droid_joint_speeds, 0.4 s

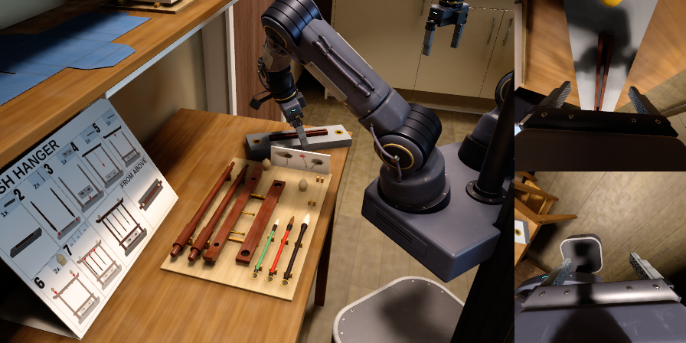R joints -1 2 7 106 -21 76 13, 369 -249 1039, 0 0 -100, 0 -100 0, 110. L joints 24 38 24 99 -21 53 -98, 454 193 842, -11 -32 -94, 94 -33 0, 110. Torso joints 471. Base. Camera -481 884 1498, 71 -42 -57, -51 -86 -1

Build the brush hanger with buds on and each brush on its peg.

[0.00, 0.00, 0.00, 0.00, 0.00, 0.00, 0.00, 0.00, -0.01, -0.35, -0.10, 0.08, -0.05, 0.23, 0.19, 0.36, 0.000, 0.000, 0.000, 0.000]
